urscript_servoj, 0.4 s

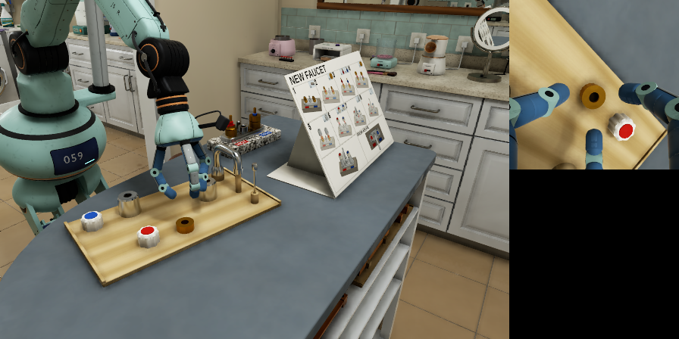R joints 3 37 84 -15 31 94, 643 -69 928, 34 -16 -93, 5 -98 18, 53, tips 0 -35 147, 30 17 147, -30 17 147. Torso joints 266. Camera 1140 -494 1292, -55 70 -45, 79 62 0
servoj([0.0517, 0.6427, 1.4597, -0.2552, 0.5454, 1.6361])
rq_move(159)
set_thumb([0.000, -0.035, 0.147])
set_index([0.030, 0.017, 0.147])
set_middle([-0.030, 0.017, 0.147])
set_torso([0.266])

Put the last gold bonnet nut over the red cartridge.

servoj([0.0664, 0.6962, 1.4367, -0.2825, 0.5152, 1.6450])
set_middle([-0.030, 0.018, 0.147])
